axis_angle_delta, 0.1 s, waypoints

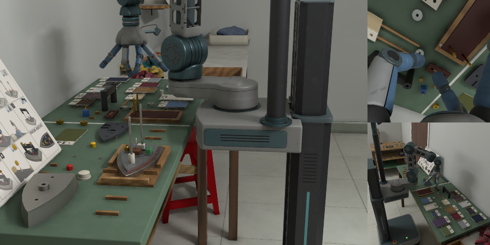R 432 -167 147, 0 2 -100, 22 98 2, 24, tips 0 -22 157, 124 0 138, 0 21 157, -124 0 138. Base. Camera -12 1470 493, 15 -94 -31, -99 -15 -2

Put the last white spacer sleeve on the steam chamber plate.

position: -1.2 -6.1 -1.3; rotation: -0.09 -0.02 -1.00 8.7; gripper: 2.4; thumb: 0.0 0.0 0.0; index: 0.0 0.0 0.0; middle: 0.0 0.0 0.0; ring: 0.0 0.0 0.0
base: 0.0 0.0 0.0
